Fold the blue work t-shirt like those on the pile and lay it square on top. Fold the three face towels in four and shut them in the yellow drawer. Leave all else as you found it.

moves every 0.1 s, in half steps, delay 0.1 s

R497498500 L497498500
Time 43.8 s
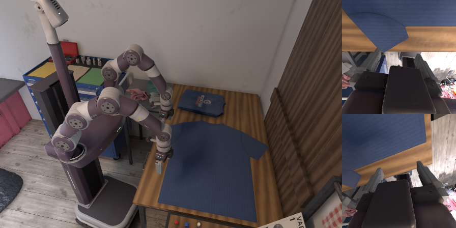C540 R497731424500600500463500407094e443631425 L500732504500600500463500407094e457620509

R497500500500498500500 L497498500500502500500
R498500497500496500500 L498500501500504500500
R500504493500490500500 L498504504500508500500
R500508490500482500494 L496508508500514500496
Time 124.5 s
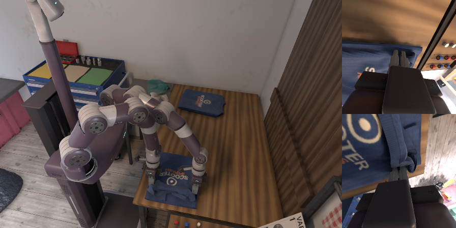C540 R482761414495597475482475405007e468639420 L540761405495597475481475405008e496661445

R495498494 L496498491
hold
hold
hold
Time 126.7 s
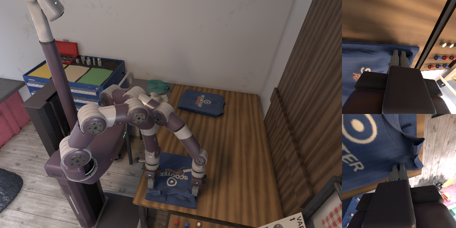C540 R482761411495597475482475405007e468639419 L539761402495597475481475405008e495662444

R495500484498500501500 L493500483
R494500475 L490500475498498501500
R493500470 L486500471
R494500468 L486502468
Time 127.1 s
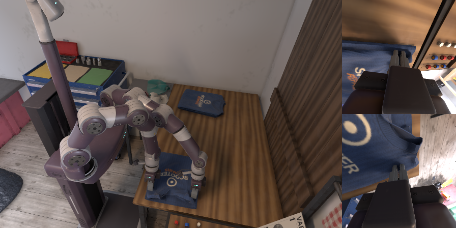C540 R481762408495597475482474405007e468639416 L538762398495597475482474405008e494663442

R492500466 L487500465499500498500
R494500465 L486500463
R493500463 L489500464
R492500466 L490500465
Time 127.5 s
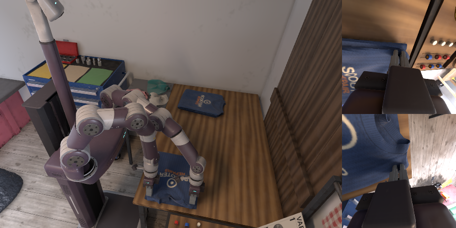C540 R480762400495597475482474405007e469639411 L535762391495597474482474405008e492666438

R494498472 L490498473
R496490481 L493488483
R496478488 L497476490
R496468495 L496468495
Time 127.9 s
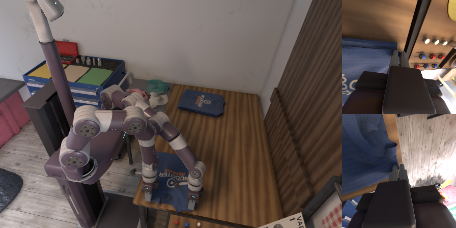C540 R479761394495597475482474405007e468638405 L534761384495597474482474405008e490668435

R497464500499500498512 L497462500500500500511
R498468504502500499500 L499464506504500499500
R499472508504500499510 L500470510507500500519
R502476516507500500500 L502474516507500500500
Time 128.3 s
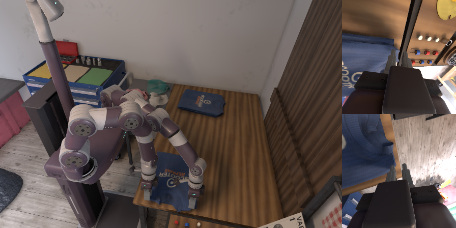C540 R479754393496597475482475405019e465631404 L534754384496597475482475405019e490662435

R504478522509502499511 L503476525508500497511
R503478528509502499500 L504478532509500499500
R502480533507500500507 L504480536509500499506
R502486530507500500500 L506484535507500500500
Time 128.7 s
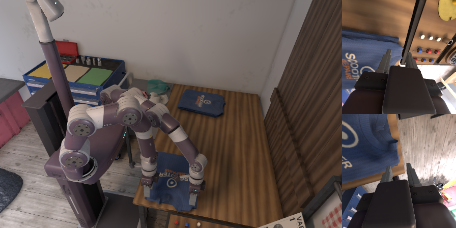C540 R480749397497598481481481404041e465625405 L535749389497598481482481404042e490656436

R502490526506500498500 L504488529504500499500
R501494519 L501492522504500499500
R498496511503500500500 L499494513
R498498504
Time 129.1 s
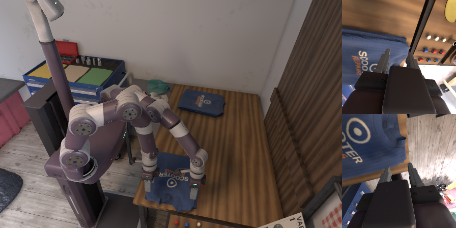C540 R481747403498599485481485403048e464623407 L536747395497599485482485403048e490652438

R498498501500500500503 L500498503502500499503
hold
hold
hold
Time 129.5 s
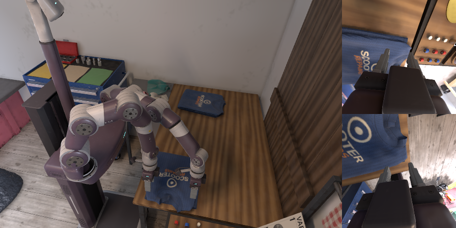C540 R481747404497599486481485403051e464623407 L536747396498599486482486403051e490652438

hold
R501502504502500499503 L498502504501500502503
R501508512504500499515 L497508510504502499515
R501518519509500499500 L497518517508502497500
R502526523513500498514 L497526520512500496514
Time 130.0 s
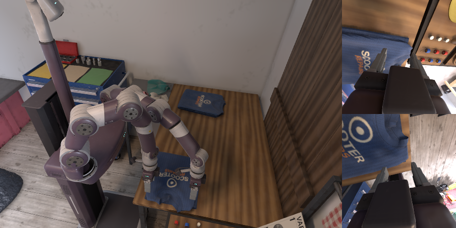C540 R481748405497599487481487403066e465623408 L536748397498599488481487403066e490652438

R504538522516500495500 L497538520516500498500
R504546519516500495500 L497546517516502498500
R499544513510500497500 L498544511
R498536507 L498536507503500498500
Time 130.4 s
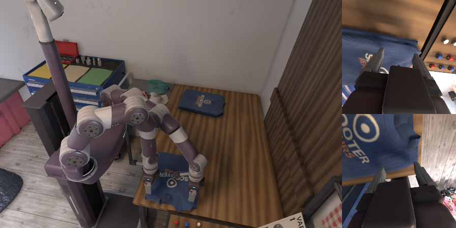C540 R482756410499600498481498402080e472630408 L536756401499600498481498402080e491659436

R497522502 L497522502
R496512501 L497512500
hold
hold
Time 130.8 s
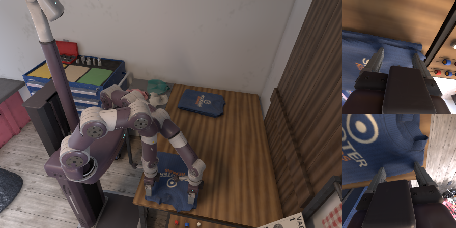C540 R482762410500600500481500402080e473636409 L535762401500600500481500402080e491664436

R498500501
R498500501
hold
R497500500 L498502501
R497504500 L498506501
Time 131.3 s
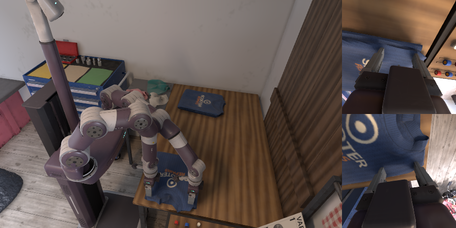C540 R482762410500600500481500402080e473636409 L536762401500600500481500402080e491665436

R498504501 L498506501
R498504501 L498506501
R498504501 L498506501
R498504501 L498506501
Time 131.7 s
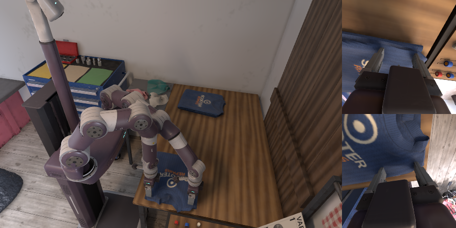C540 R482763410500600500481500402080e473637409 L536764401500600500481500402080e491666436

R497504500 L498506501
R497506500
L497504502
R498504501
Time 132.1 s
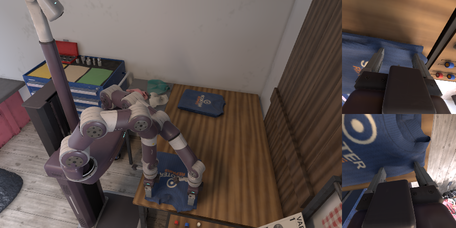C540 R482765410500600500481500402080e473638409 L536765401500600500481500402080e491667436

R498504501 L498504501
R498502501500500500491 L497506502500500500492
R500502503 L498506504
R499504506500500500490 L498506507501500502490
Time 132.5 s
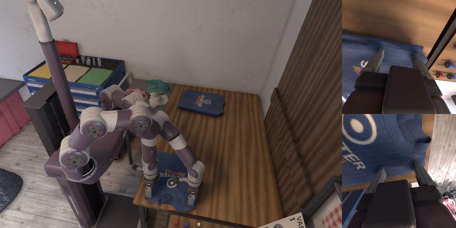C540 R482765410500600500481500402073e473639409 L536765401500600499481499402078e491667436

R500502507 L500506510501500502490
R501502509502500499492 L498506511500500500490
R500504510 L498506511500500500493
R499504508500500500490 L498506511502500499490
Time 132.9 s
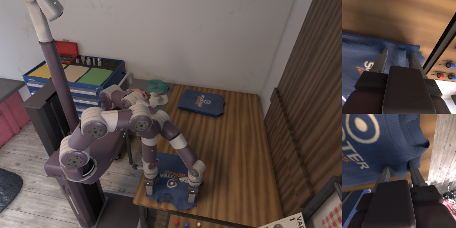C540 R482765412500600500481500402056e474639410 L536765402500600499481499402060e491667436

R501504509500498500490 L498506511503500500490
R501504509500498500492 L498506511501500502490
R500504510 L498506511
R499504508500500500491 L498506511500502500490
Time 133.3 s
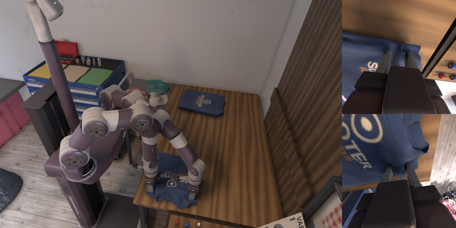C540 R483765413500600500481500402040e474639411 L536765404500600500481500402041e492666437

R499504508 L498508511
R499504508500500500490 L498508511501500502490
R500504510502500499490 L498506514
R501506509502500499490 L498508514500500500490
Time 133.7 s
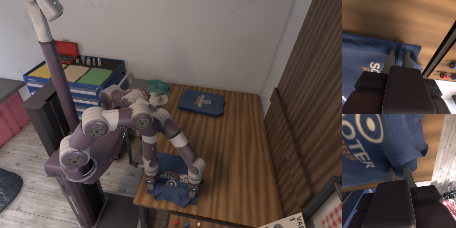C540 R483765415500600500481500402024e473639413 L537765405500600499480499402025e492666438

R500504510 L498508514
R500504510501500502491 L498508514503500500491
R500506510 L498508514
R500506510500500500493 L499508513501500502492
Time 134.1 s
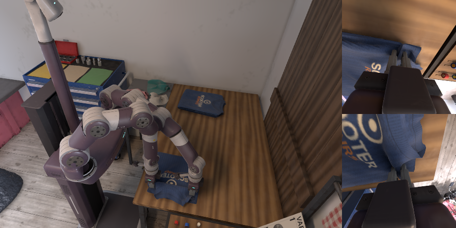C540 R483765417500600500481500402014e475639414 L537765407500600499481499402016e493664439

R500504510500500500493 L498508514501500502492
R497506510500498500494 L497508512503500500493
R498506507500498500494 L497508510503500500493
R497504502500500500494 L496506508501500502493
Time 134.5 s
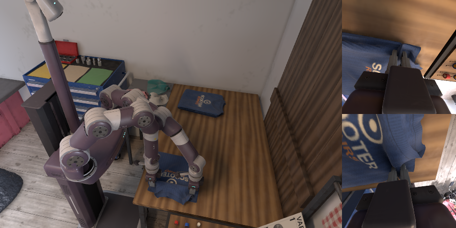C540 R484765418500600500481500402012e474639416 L537765409500600499481499402013e493664439

hold
L498508507
hold
hold
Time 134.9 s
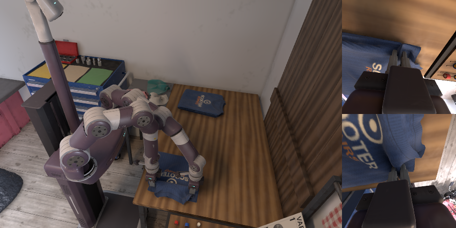C540 R484765418500600500481500402012e474639416 L537765409499600499481499402013e493664440

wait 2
Le497510502
Le491518504
Le488524507
Le484528509
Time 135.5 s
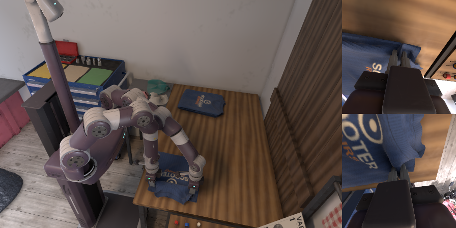C540 R484765418500600500481500402012e474639416 L537765409500600499481499402013e492665440

Le483532510
hold
hold
hold
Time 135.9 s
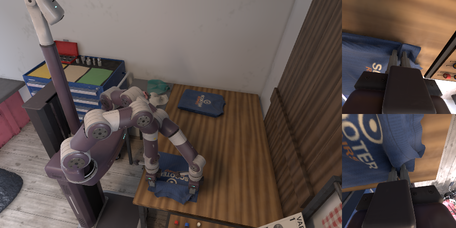C540 R484765418500600500481500402012e474639416 L537765409500600499481499402013e490669442

R497500502 L498504507
R498496504 L498498507502500499500
R498486504e500488500 L496488508
R499474506 L496478508
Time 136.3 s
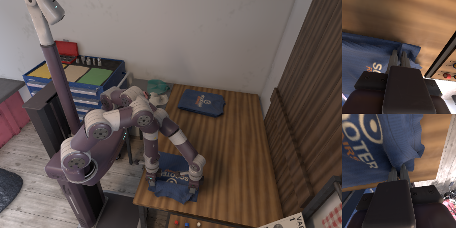C540 R484764419500600500481500402011e474638416 L537764410500600499481499402012e490669442

R499464508501498502500 L499464508503500500500e495478506
R497458510 L499456513503500500500
R499456513 L502452513
R501456514 L501456514
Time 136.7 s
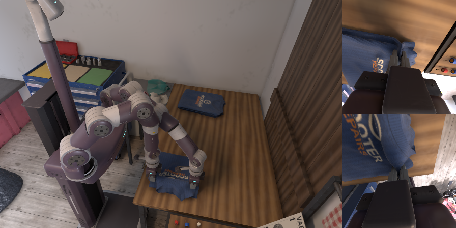C540 R484756421500600500482500402011e474631417 L538756412500600500481500402012e489662443

R503454518 L502452516
R501456519 L501454519
R503462518 L501462519
R501472514 L502470516
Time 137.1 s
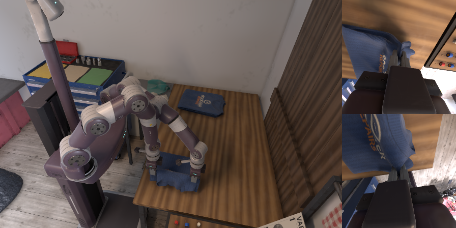C540 R485746424500600500482500402011e469622417 L538747415500600500481500402012e488654446

R500482510 L501480509
R500488507 L499488506
R500494503e497498500 Le512472493
hold
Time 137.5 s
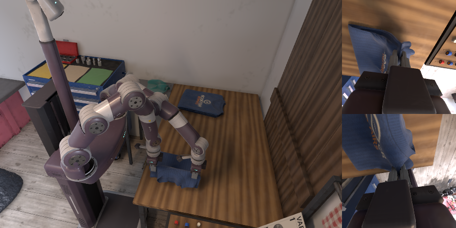C540 R485742426500600500482500402011e466619418 L539743417500600501481501402012e488650447

hold
hold
hold
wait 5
R498492501e502494499 L497490500e500494500
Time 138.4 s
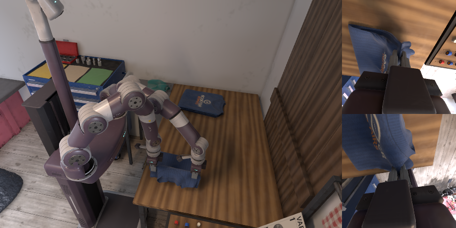C540 R485742426499600500482500402011e466619418 L539743417500600501481501402012e489647446

R498478501e502480499 L497478500e500482500
R497464500e502466499 L498464501e502468499
R497452500e499456498 L498452501e500456500
R497444500e495450496 L497444500e498452501
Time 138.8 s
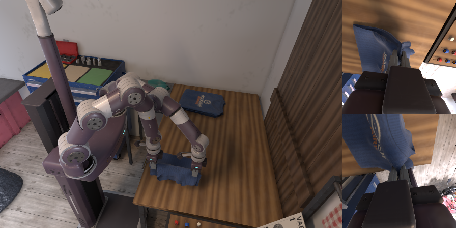C540 R485737426500600500482500402011e466614417 L539737417500600501481501402012e489642447

R497452500e498456497 L497450500e500456500
R498458501e502460499 L498456501e500462500
R500460500e502462499 L498458501e500464500
R498460501e502462499 L500460500e502464499
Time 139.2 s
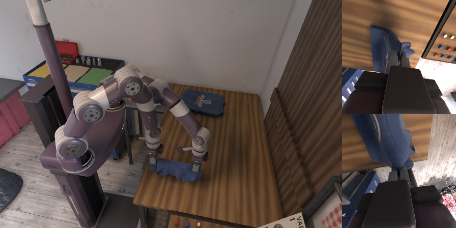C540 R485726426499600500482500402011e465604417 L539727417500600501481501402012e489632447

R498462501e503462500 L497462500e502464499
R497466500e506466501 L497464500e502466499
R497476500e508476501 L497474500e503474498
hold
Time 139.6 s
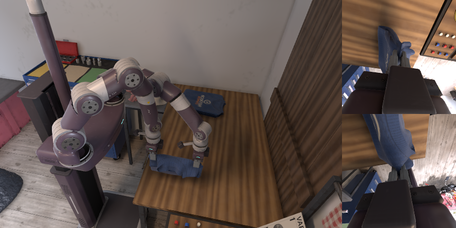C540 R485718426500600500482500402011e465596417 L539719417500600501481501402012e489623447

hold
hold
hold
hold
R498492504 L498492504
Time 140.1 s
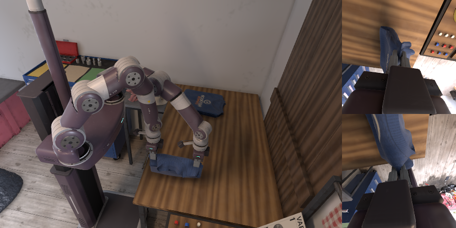C540 R485718426499600500482500402011e466594418 L539718417500600501481501402012e489622446

R500484510 L500484507
R500474517500498500500 L503472515500498500500
R502464523e490490500 L502462523500496500500e502464513
R501454532500496500500 L502452533500496500500
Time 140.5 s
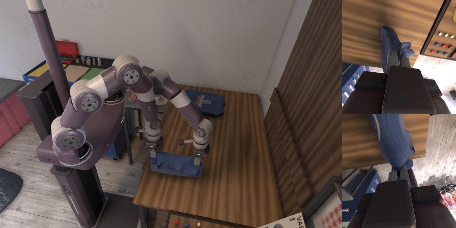C540 R486715428500600500482500402011e464592418 L539715419500600500481500402012e489619448

R500448537502494499500 L502446540500494500500
R498450534502492499500 L499450546500492500500
R494456529500492500500 L498454548500490500500
R489460525500486500500 L494458554501484502500
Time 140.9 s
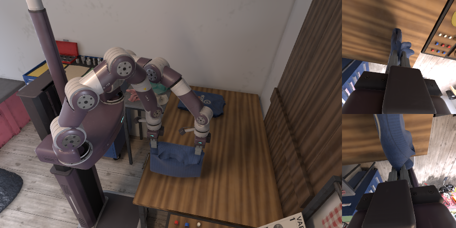C540 R486705436500600501486501401011e458586419 L540705427501600500486500401012e488609453

R486464522500480500500 L490462557501480502500
R483468520500478500500 L485466561501478502500
R480470520500478500500 L480468564503476500500
R479476518498478501500 L475474565503476500500
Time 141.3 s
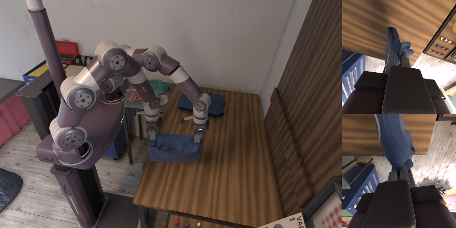C540 R484697441501600501500501400011e452581419 L538697440500600499499499400012e485600461

R480480520500476503500 L475480565500478500500
R483486520501476502500 L477486566500476500500
R485492521502476499500 L478490565501476502500
R485494521500476500500 L477492566501476502500
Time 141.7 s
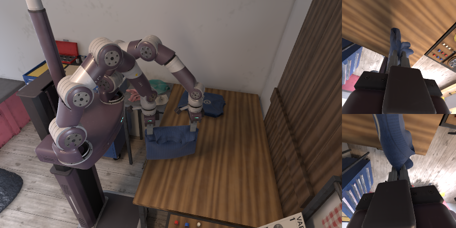C540 R480693445500600500517500401011e448579420 L533693455501600499517499401011e480593469

R486494522500476500500 L474494566501474502500
R486494522500476500500 L472494567503474500500
R486494522500476500500 L473494564503476500500
R489496523502476499500 L472496563501476502500
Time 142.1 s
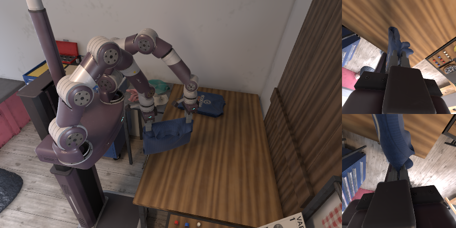C540 R477692450500600500535500406011e446579423 L528692469501600500534500406011e476588477

R491498521502476499500 L472498563500476500500
R491498521500476500500 L472498563502474499500
R492498523500476500500 L470498564501474502500
R493498525500476500500 L467498564501476502500
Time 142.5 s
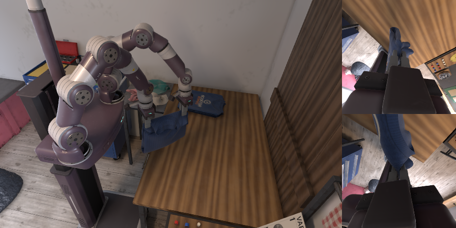C540 R475691456500600500552500414011e445579425 L522692484501600500551499414011e472586484

R493498525501478502500 L468498561503476500500
R494498519503480500500 L472498550503480500500
R495498514502484499500 L477498536501484502500
R497498510500490500500 L483498525500488500500
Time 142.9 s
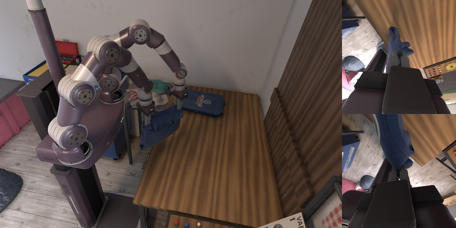C540 R474691461500600500565500424010e444581428 L516692497500600500565500424011e468584489

R496498505500494500500 L488498514500492500500
R498498501
hold
L499496498
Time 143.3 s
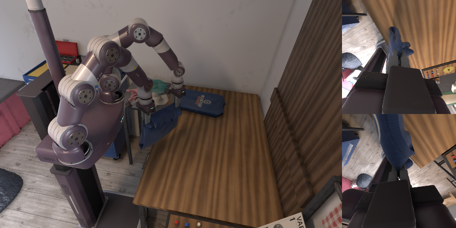C540 R474691463500600500569500428010e444581429 L513692501500600500569500428011e467583491

hold
hold
hold
R496498498 L496498498
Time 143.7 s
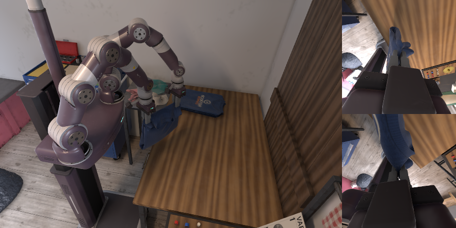C540 R474691463500600500569500428010e444581429 L514692501500600500569500428011e467583491

R495498496 L496498495
hold
hold
hold
